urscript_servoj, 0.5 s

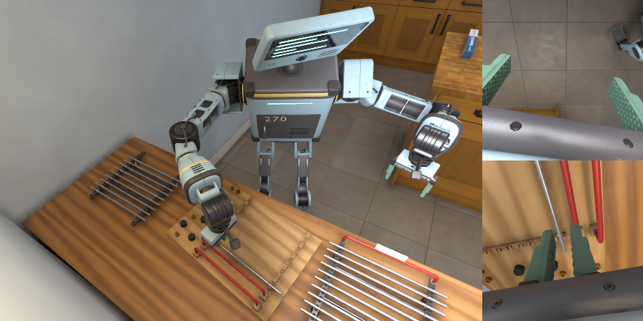R joints 116 24 -95 59 -89 94 -20, 627 -229 941, -8 -11 -99, 82 -57 -1, 18. L joints 66 71 -27 120 85 -110 -1, 399 402 980, -1 0 -100, -64 -76 0, 110. Torso joints 425. Base. Camera 1048 -58 1754, -69 -12 -71, -9 99 -8
servoj([2.0247, 0.4134, -1.6554, 1.0267, -1.5540, 1.6469, -0.3502]) # right
rq_move(213) # right
servoj([1.1477, 1.2436, -0.4758, 2.0875, 1.4860, -1.9243, -0.0121]) # left
rq_move(0) # left
set_torso([0.425])
set_base([0.000, 0.000, 0.0000])

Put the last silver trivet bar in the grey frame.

servoj([2.0175, 0.2892, -1.6578, 0.8333, -1.5624, 1.6506, -0.4172]) # right
servoj([1.1460, 1.2451, -0.4746, 2.0865, 1.4873, -1.9218, -0.0138]) # left
